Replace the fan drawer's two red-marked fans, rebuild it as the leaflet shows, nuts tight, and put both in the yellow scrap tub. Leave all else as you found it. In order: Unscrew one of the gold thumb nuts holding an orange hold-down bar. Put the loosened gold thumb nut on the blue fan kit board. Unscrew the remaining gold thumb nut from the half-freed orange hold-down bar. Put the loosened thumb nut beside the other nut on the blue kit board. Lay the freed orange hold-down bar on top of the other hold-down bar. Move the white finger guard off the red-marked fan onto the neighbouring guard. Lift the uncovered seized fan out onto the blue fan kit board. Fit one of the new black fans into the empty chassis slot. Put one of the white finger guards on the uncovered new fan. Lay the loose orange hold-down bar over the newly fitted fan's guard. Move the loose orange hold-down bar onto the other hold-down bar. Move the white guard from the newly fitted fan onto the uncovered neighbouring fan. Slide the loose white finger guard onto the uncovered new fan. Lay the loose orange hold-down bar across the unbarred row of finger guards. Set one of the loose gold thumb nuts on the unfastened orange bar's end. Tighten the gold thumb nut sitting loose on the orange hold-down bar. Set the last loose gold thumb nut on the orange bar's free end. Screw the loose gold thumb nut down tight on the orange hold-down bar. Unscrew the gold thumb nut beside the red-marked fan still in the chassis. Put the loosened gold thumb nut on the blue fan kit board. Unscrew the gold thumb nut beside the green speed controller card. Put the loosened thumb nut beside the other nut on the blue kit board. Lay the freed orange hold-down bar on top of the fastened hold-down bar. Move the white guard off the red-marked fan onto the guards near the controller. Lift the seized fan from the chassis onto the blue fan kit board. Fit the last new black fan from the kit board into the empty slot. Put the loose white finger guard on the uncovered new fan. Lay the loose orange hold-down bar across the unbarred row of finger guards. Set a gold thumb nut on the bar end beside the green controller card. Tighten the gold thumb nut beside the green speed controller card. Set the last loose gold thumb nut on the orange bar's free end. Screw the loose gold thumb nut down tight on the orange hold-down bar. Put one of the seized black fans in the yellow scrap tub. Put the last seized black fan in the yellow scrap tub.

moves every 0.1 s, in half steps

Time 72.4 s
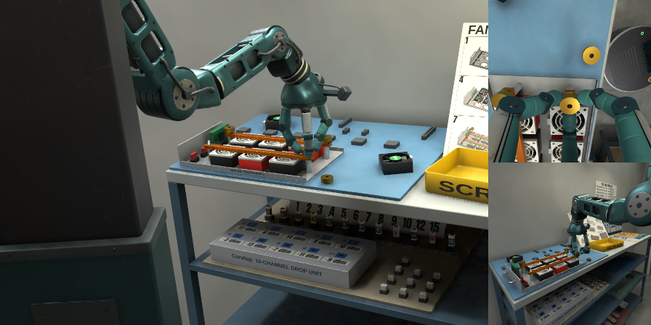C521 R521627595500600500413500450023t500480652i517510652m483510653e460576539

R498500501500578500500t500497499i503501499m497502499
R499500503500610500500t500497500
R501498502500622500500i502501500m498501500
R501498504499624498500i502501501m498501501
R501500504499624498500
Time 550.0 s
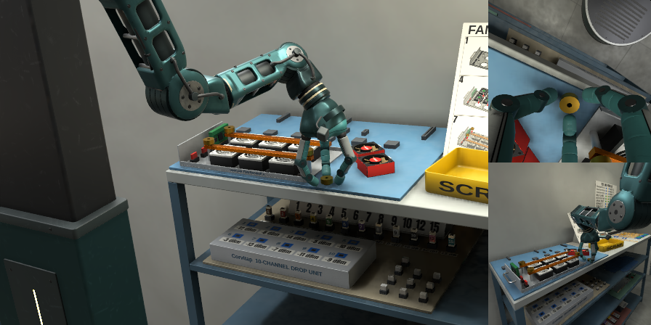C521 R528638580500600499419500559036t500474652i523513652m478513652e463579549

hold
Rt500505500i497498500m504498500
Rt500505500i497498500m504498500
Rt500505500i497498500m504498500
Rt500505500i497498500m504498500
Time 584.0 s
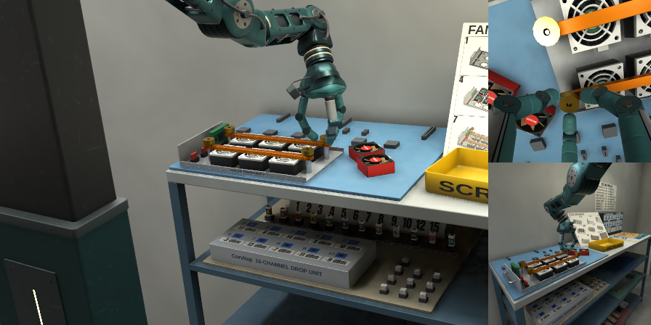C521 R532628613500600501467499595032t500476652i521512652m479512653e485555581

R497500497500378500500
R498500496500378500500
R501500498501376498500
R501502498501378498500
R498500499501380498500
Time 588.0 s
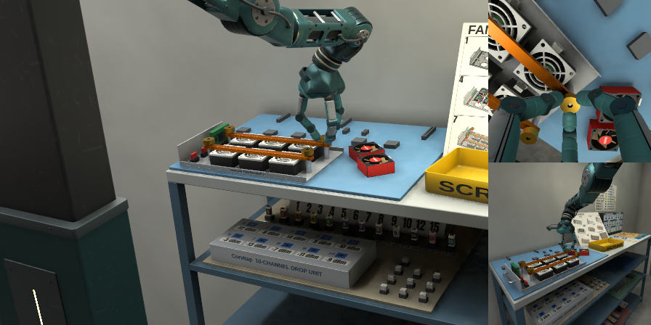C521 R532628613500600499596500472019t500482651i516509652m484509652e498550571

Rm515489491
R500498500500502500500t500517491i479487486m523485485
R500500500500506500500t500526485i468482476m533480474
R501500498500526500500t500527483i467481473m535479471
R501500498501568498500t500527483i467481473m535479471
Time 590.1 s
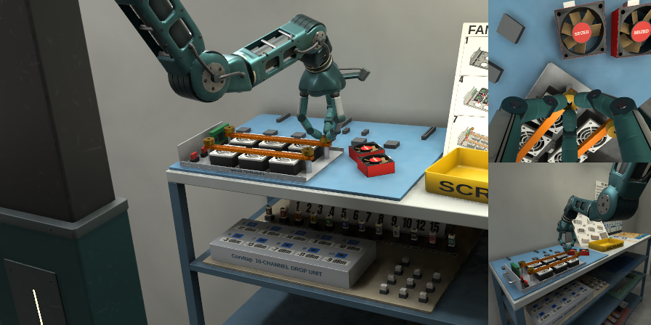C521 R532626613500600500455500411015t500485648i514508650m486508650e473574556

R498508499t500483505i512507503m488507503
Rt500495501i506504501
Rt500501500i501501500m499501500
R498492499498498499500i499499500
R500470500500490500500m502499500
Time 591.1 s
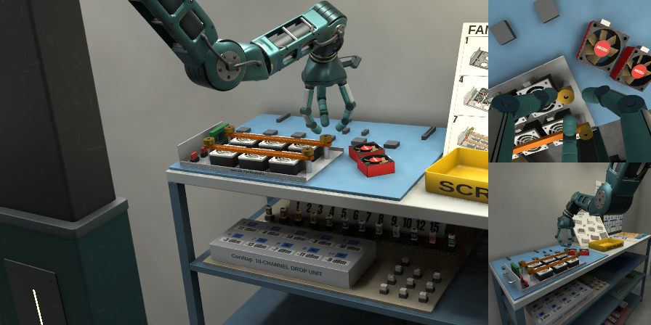C521 R534621612500600499516499401037t500473652i523513652m477513652e482569559

R513500498502386501500
R511498499502388501500
R510498498502390501500
R511500496500392500500
R508500497501392496500
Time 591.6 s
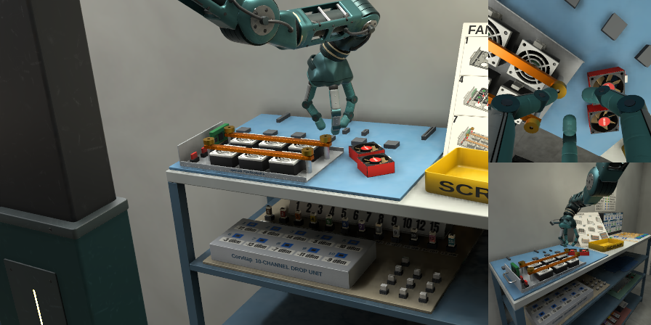C521 R537622611501600500592499461037t500474652i523513652m477513652e499551569

R508500497503390490500
R507500495503388487500
R507498495500386487500
R508500497498388490500
R508500497495388493500
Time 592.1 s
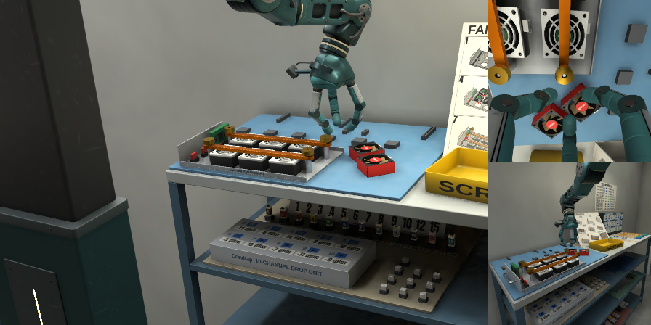C521 R539621610508600505587491549037t500474652i523513652m477513652e501541578

R510500498493386496500
R511502496490388499500
R511500496486388504500
R510500498485390505500
R508500499489400504500
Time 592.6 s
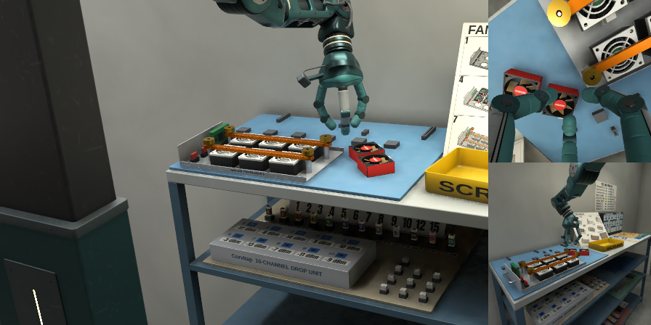C521 R543621609501600502494498600037t500474652i523513652m477513652e495543582

R508502497495408503500
R507500495499406502500
R510500495500398500500
R508500494500390500500
R511500493500388500500
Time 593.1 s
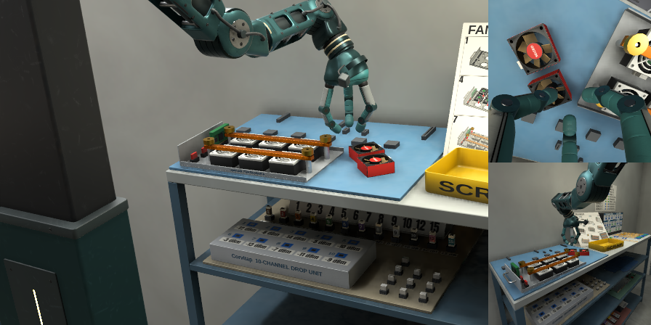C521 R545621608499600500418500557037t500474652i523513652m477513652e484561572

R510504495501392498500
R510510495501396498500
R508524497500420500500
R505540497500452500500
R501538498500478500500
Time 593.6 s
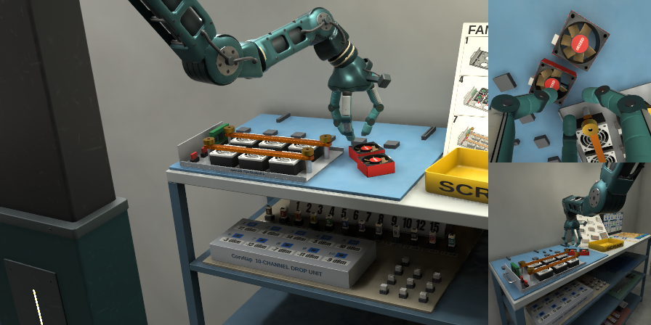C521 R547626607500600499402500483037t500474652i523513652m477513652e479569563

R500520500
hold
hold
hold
hold
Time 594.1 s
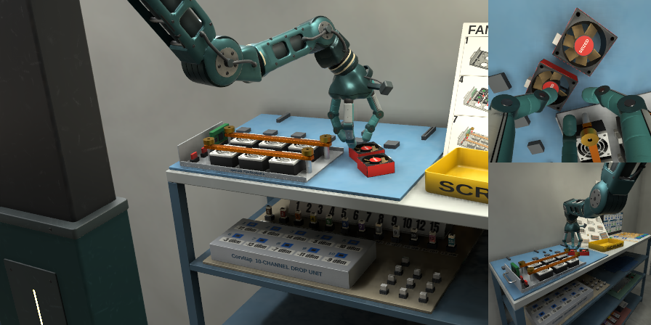C521 R547629607500600499402500480037t500474652i523513652m477513652e479570562

Rt500484500i502501500m498501500
Rt500474502
Rt500472502
Rt500472499
Rt500478498
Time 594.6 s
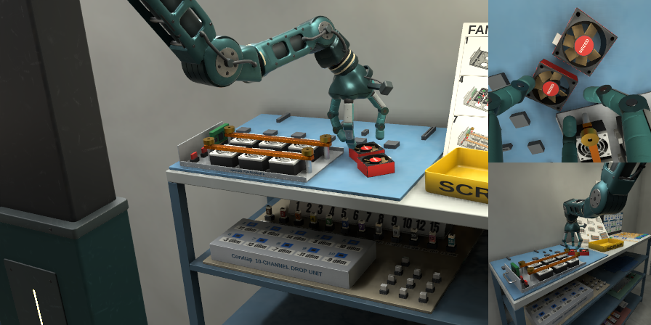C521 R547629607500600499402500480063t500439654i525514652m475514653e479570562

hold
hold
hold
hold
R501514498503498500500t500498500
R503530500
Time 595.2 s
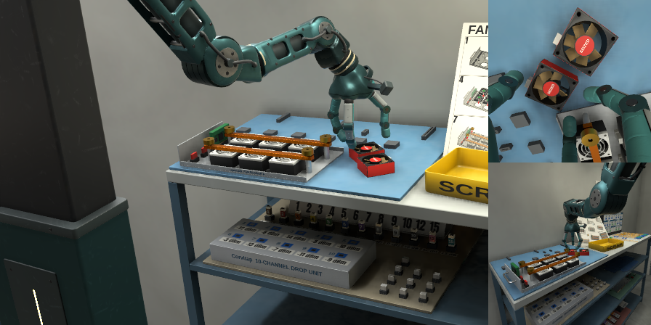C521 R547630607500600500402500479070t500428652i525514652m475514653e479570562

R501538498500498500500
R502532501
R500520500
hold
hold
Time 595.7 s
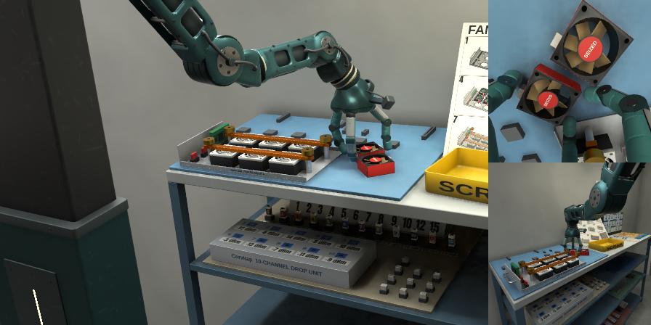C521 R548636607500600500402500478071t500427652i525514652m475514653e479569562

R500500500
hold
hold
hold
hold
R500498500
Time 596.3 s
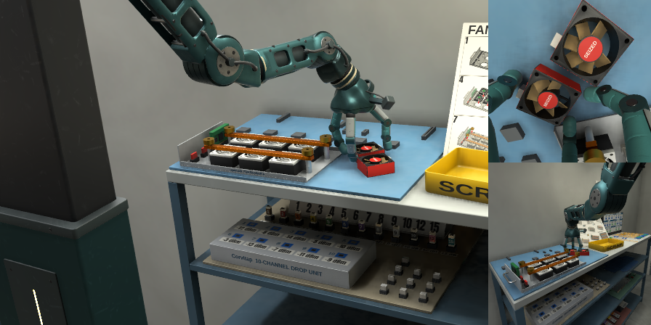C521 R548636607500600500402500478071t500427652i525514652m475514653e479569562

R502498501
hold
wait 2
Rt500516501i494497501m506497501
hold
Rt500515500i494497501m506497501
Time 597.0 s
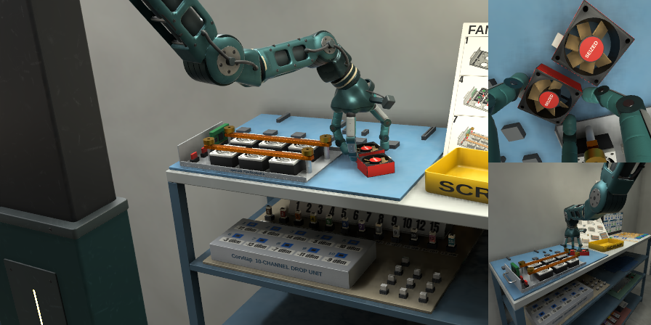C521 R548636608500600500402500478062t500435653i523513653m477513653e480569562

Rt500511499i494497501m506497501
Rt500514499i494497501
Rt500517499m506497501
Rt500521498i494497501
Rt500523498m506496500
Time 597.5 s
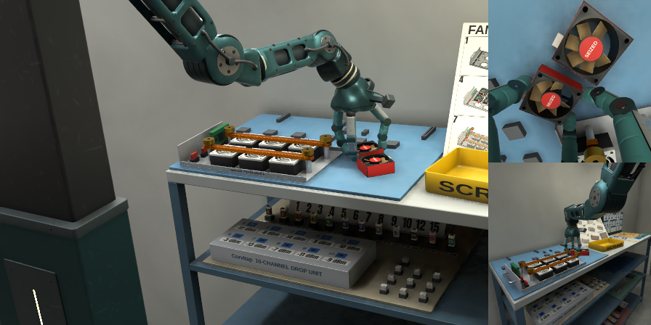C521 R548636608500600500402500478055t500441652i521512657m479512657e480569562

Rt500523498i493496499m508495499
Rt500524497i492496498
hold
hold
R498482499
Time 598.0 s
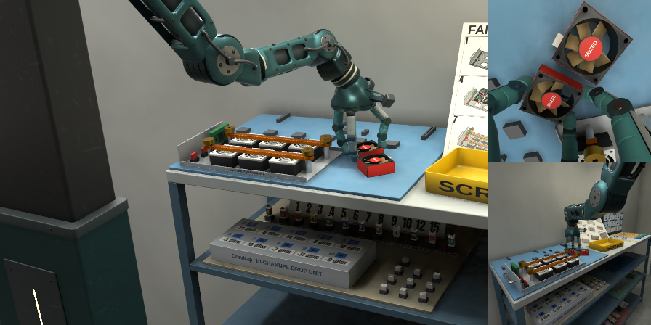C521 R548635608500600500402500478055t500442652i521512658m479512658e480569562

R498458499
R502438501
R500432500
R494430495500502500500
R485434490500504500500
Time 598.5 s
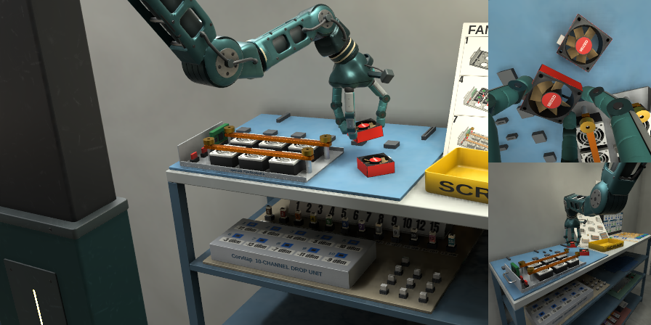C521 R548623607500600500402500478055t500442652i521512658m479512658e479570562

R469444478500508500500
R454456468499514502500
R449474464499516502500
R455490467500514500500
R473500479
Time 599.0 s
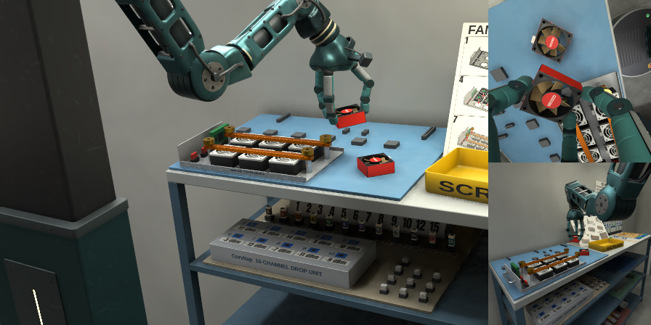C521 R537611600501600500401501489055t500442652i521512658m479512658e471575557

hold
hold
R502500501
hold
B498500495
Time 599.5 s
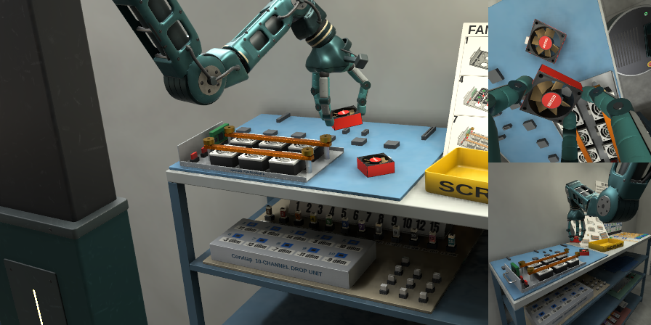C521 R536611599500600500400500490055t500442652i521512658m479512658e470575556

B496500487
B493500476
B491500467
R501500496502502501500 B488500458
B485501450
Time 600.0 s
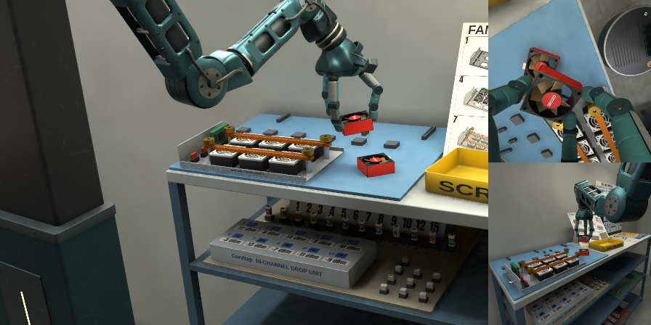C521 R541611586500600500400500500055t500442652i521512658m479512658e472575549

B483501442
B481501436
B479501430
R501498498 B477502424
B476502420
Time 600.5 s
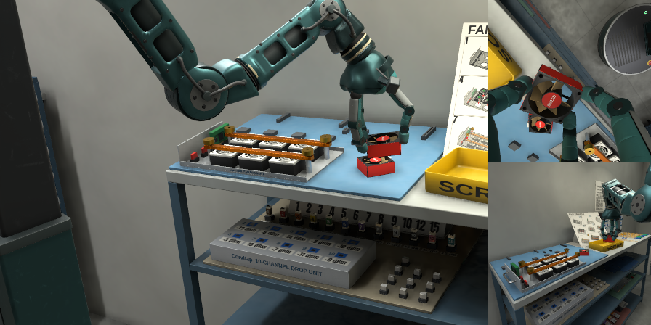C521 R548611549500600501403500524055t500442652i521512658m479512658e472575531

B476502418
B476502417
B475502416
B475502417
B476502418
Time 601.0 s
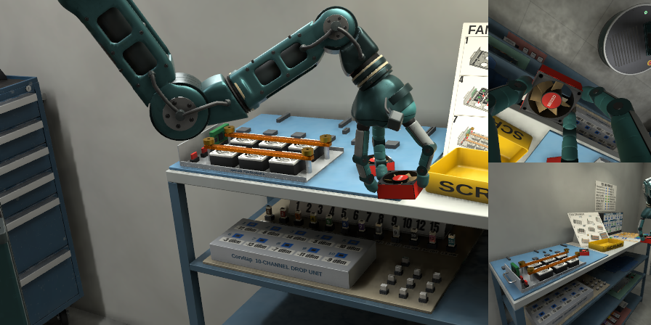C521 R544611503500600501415500552055t500442652i521512658m479512658e466575508

B477502420
B478502426
R500500502498500500500 B479502431
B480502436
B483501443
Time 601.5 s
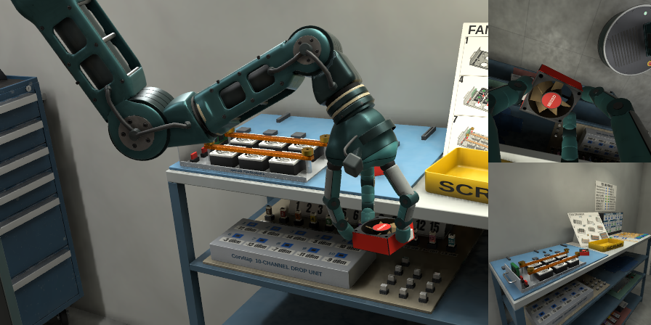C521 R530611467500600500430500572055t500442652i521512658m479512658e455575490

B485501451
B488501458
R503500503 B490501466
B493501476
B496501486
